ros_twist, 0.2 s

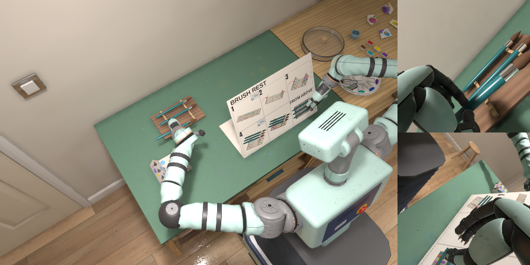R 372 -239 149, 0 0 -100, -5 100 0, 22, tips 13 22 104, 18 57 105, 4 56 105. L 638 283 81, 22 0 -97, -97 2 -22, 2, tips 14 -26 90, 16 -45 92, 5 -37 55. Base. Camera 35 506 1285, 39 -22 -89, -55 -83 -4

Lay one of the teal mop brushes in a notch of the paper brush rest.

right_twist: {linear: {x: 0.000, y: 0.002, z: 0.001}, angular: {x: 0.00, y: 0.00, z: 0.00}}
right_gripper: {position: 0.022}
right_thumb: {thumb_x: 0.000, thumb_y: 0.000, thumb_z: 0.000}
right_index: {index_x: 0.000, index_y: 0.000, index_z: 0.000}
right_middle: {middle_x: 0.000, middle_y: 0.000, middle_z: 0.000}
left_twist: {linear: {x: -0.151, y: 0.210, z: -0.001}, angular: {x: -0.01, y: -0.32, z: -0.04}}
left_gripper: {position: 0.000}
left_thumb: {thumb_x: 0.000, thumb_y: 0.000, thumb_z: 0.000}
left_index: {index_x: 0.000, index_y: 0.000, index_z: 0.000}
left_middle: {middle_x: 0.000, middle_y: 0.000, middle_z: 0.000}
cmd_vel: {linear: {x: 0.000, y: 0.000}, angular: {z: 0.00}}
